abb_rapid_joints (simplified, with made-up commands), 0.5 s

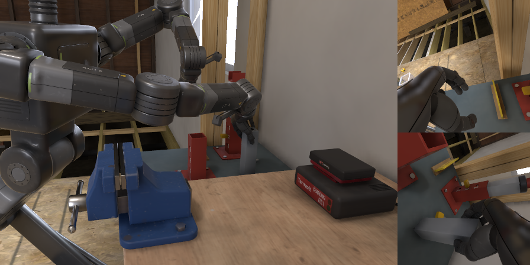R joints 82 -12 -87 43 108 -47 -89, 550 237 140, 43 25 -87, -50 87 0, 36, tips 16 31 124, 21 83 125, 4 81 125, -12 79 122, -28 79 109. L joints 129 45 -135 124 -79 101 21, 341 325 215, 17 14 -97, 65 -76 0, 45, tips 15 -17 124, 23 -77 125, 6 -77 125, -10 -40 66, -21 -39 60. Torso joints 258. Base. Camera 534 -783 501, -14 94 -32, 99 15 2
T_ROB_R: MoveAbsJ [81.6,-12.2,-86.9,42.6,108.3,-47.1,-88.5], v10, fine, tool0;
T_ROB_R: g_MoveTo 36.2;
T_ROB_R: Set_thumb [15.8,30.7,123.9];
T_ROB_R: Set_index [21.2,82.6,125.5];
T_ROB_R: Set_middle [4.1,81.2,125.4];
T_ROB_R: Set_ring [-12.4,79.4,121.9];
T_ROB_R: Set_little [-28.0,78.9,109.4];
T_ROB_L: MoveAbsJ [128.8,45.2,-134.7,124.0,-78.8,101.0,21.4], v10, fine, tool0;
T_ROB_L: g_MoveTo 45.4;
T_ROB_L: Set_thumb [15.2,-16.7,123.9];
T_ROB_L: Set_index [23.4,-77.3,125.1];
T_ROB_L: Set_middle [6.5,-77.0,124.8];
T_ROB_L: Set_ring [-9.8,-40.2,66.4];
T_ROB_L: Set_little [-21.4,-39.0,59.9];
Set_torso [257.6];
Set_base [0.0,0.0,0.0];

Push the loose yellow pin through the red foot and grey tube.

T_ROB_R: MoveAbsJ [89.0,-6.0,-87.1,51.6,110.6,-50.1,-82.6], v150, fine, tool0;
T_ROB_R: g_MoveTo 20.8;
T_ROB_R: Set_thumb [16.5,58.7,112.8];
T_ROB_R: Set_index [20.5,65.7,123.5];
T_ROB_R: Set_middle [4.2,72.1,123.5];
T_ROB_R: Set_ring [-12.2,74.3,121.0];
T_ROB_R: Set_little [-27.0,77.9,109.4];
T_ROB_L: MoveAbsJ [129.0,45.2,-134.6,124.2,-78.7,101.1,21.5], v10, fine, tool0;
T_ROB_L: g_MoveTo 45.7;
T_ROB_L: Set_thumb [15.3,-16.4,123.9];
T_ROB_L: Set_index [23.4,-77.5,125.1];
T_ROB_L: Set_middle [6.5,-77.2,124.8];
T_ROB_L: Set_little [-21.2,-39.0,60.0];
